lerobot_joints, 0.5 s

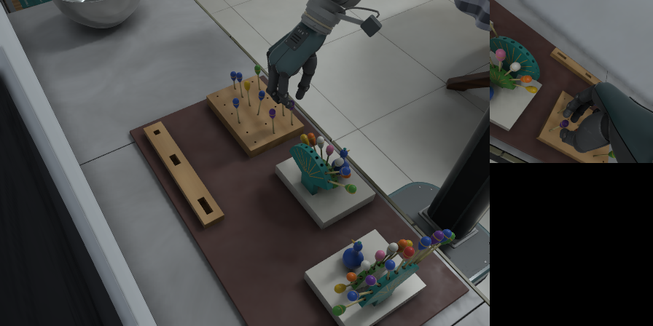R joints 96 67 -100 126 57 -65 68, 495 -189 984, -2 5 -100, 100 0 -2, 16, tips 15 31 125, 24 62 125, 6 62 125, -10 40 66, -22 39 59. Torso joints 700. Base. Camera 905 301 1585, -32 -52 -79, -85 53 0
{"j1.pos": 95.7, "j2.pos": 67.4, "j3.pos": -100.3, "j4.pos": 126.0, "j5.pos": 56.9, "j6.pos": -65.3, "j7.pos": 67.8, "grip.pos": 17, "thumb_x.pos": 15.2, "thumb_y.pos": 31.0, "thumb_z.pos": 124.7, "index_x.pos": 23.5, "index_y.pos": 62.2, "index_z.pos": 125.5, "middle_x.pos": 5.8, "middle_y.pos": 62.3, "middle_z.pos": 125.2, "ring_x.pos": -10.2, "ring_y.pos": 40.1, "ring_z.pos": 66.1, "little_x.pos": -21.6, "little_y.pos": 39.0, "little_z.pos": 59.5, "t1.pos": 700.1, "forward.pos": 0.0, "left.pos": 0.0, "turn_left.pos": 0.0}

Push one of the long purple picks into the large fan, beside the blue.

{"j1.pos": 94.4, "j2.pos": 67.3, "j3.pos": -100.7, "j4.pos": 126.0, "j5.pos": 55.2, "j6.pos": -64.5, "j7.pos": 68.6, "grip.pos": 0, "thumb_x.pos": 15.3, "thumb_y.pos": 39.7, "thumb_z.pos": 124.0, "index_x.pos": 23.6, "index_y.pos": 53.1, "index_z.pos": 125.6, "middle_x.pos": 6.6, "middle_y.pos": 55.5, "middle_z.pos": 125.2, "ring_x.pos": -10.3, "ring_y.pos": 40.9, "ring_z.pos": 65.6, "little_x.pos": -21.6, "little_y.pos": 39.5, "little_z.pos": 59.0, "t1.pos": 700.1, "forward.pos": 0.1, "left.pos": -0.1, "turn_left.pos": 0.0}
